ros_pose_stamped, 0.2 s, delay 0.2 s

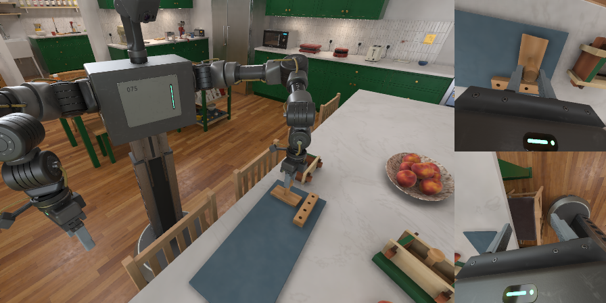R 453 -329 173, 15 6 -99, -90 -40 -16, 80. L 549 353 92, 0 0 -100, -26 97 0, 31. Base. Camera 936 -208 667, -68 47 -56, 56 83 1
right_pose: {position: {x: 0.4526, y: -0.3293, z: 0.1733}, orientation: {x: -0.836, y: 0.543, z: -0.044, w: 0.067}}
right_gripper: {position: 0.0803}
left_pose: {position: {x: 0.5492, y: 0.3532, z: 0.0925}, orientation: {x: 0.129, y: -0.992, z: 0.001, w: 0.000}}
left_gripper: {position: 0.0307}
base: {forward: 0.0000, left: 0.0000, turn_left: 0.000}

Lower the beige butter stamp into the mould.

right_pose: {position: {x: 0.4528, y: -0.3292, z: 0.1733}, orientation: {x: -0.836, y: 0.543, z: -0.044, w: 0.067}}
left_pose: {position: {x: 0.5488, y: 0.3538, z: 0.1058}, orientation: {x: 0.131, y: -0.991, z: 0.001, w: 0.000}}
left_gripper: {position: 0.0002}
